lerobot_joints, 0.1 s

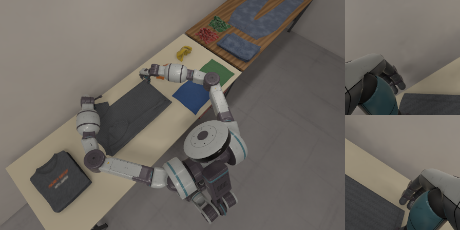R joints 128 25 -96 72 69 -54 40, 988 -36 857, 3 1 -100, 97 25 3, 52, tips 21 22 153, 30 94 154, 6 94 154. L joints -49 130 79 67 71 -54 41, 989 476 863, 3 1 -100, -96 -26 -3, 54, tips 21 -21 153, 30 -95 155, 6 -95 155. Torso joints 286. Base. Camera 43 294 2178, 35 -24 -90, -53 -85 2
{"right_j1.pos": 127.8, "right_j2.pos": 25.2, "right_j3.pos": -95.7, "right_j4.pos": 71.9, "right_j5.pos": 69.3, "right_j6.pos": -53.9, "right_j7.pos": 40.5, "right_grip.pos": 43, "right_thumb_x.pos": 21.5, "right_thumb_y.pos": 22.3, "right_thumb_z.pos": 153.0, "right_index_x.pos": 29.9, "right_index_y.pos": 94.1, "right_index_z.pos": 154.5, "right_middle_x.pos": 5.6, "right_middle_y.pos": 94.3, "right_middle_z.pos": 154.4, "left_j1.pos": -49.1, "left_j2.pos": 130.3, "left_j3.pos": 79.5, "left_j4.pos": 66.6, "left_j5.pos": 71.3, "left_j6.pos": -53.5, "left_j7.pos": 40.6, "left_grip.pos": 46, "left_thumb_x.pos": 21.2, "left_thumb_y.pos": -20.6, "left_thumb_z.pos": 153.4, "left_index_x.pos": 29.6, "left_index_y.pos": -95.2, "left_index_z.pos": 154.7, "left_middle_x.pos": 5.7, "left_middle_y.pos": -95.4, "left_middle_z.pos": 154.5, "t1.pos": 285.7, "forward.pos": 0.0, "left.pos": 0.0, "turn_left.pos": 0.0}

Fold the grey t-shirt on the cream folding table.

{"right_j1.pos": 126.8, "right_j2.pos": 24.9, "right_j3.pos": -95.9, "right_j4.pos": 71.4, "right_j5.pos": 68.5, "right_j6.pos": -53.1, "right_j7.pos": 40.7, "right_grip.pos": 43, "right_thumb_x.pos": 21.6, "right_thumb_y.pos": 22.0, "right_thumb_z.pos": 153.0, "right_index_x.pos": 29.9, "right_index_y.pos": 93.5, "right_index_z.pos": 154.4, "right_middle_x.pos": 5.6, "right_middle_y.pos": 94.3, "right_middle_z.pos": 154.4, "left_j1.pos": -51.3, "left_j2.pos": 130.1, "left_j3.pos": 80.6, "left_j4.pos": 66.8, "left_j5.pos": 69.9, "left_j6.pos": -52.6, "left_j7.pos": 41.2, "left_grip.pos": 45, "left_thumb_x.pos": 21.1, "left_thumb_y.pos": -20.7, "left_thumb_z.pos": 153.4, "left_index_x.pos": 29.6, "left_index_y.pos": -95.0, "left_index_z.pos": 154.7, "left_middle_x.pos": 5.7, "left_middle_y.pos": -95.3, "left_middle_z.pos": 154.6, "t1.pos": 285.8, "forward.pos": 0.0, "left.pos": 0.0, "turn_left.pos": 0.0}
